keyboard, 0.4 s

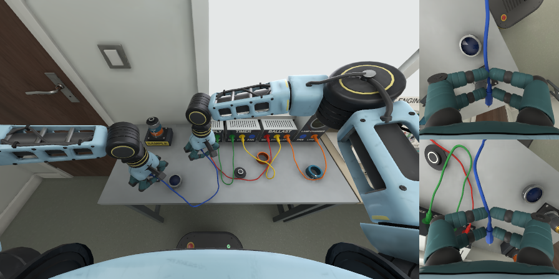R -26 465 292, -1 100 0, -88 -1 -47, 0, tips 18 -7 107, 19 8 107, -19 12 107, -19 -11 107. L -200 481 201, 0 100 1, -53 1 -85, 0, tips 19 7 106, 19 -8 106, -19 -11 107, -19 11 106. Base. Head 0 52. Camera 592, 0 79 61, 100 0 0

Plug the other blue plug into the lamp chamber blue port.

R> d79 r73 s5 e9 thumb 0 -4 5 index 0 7 6 middle 0 6 6 ring 0 -7 6 L> d39 r65 w11 e13
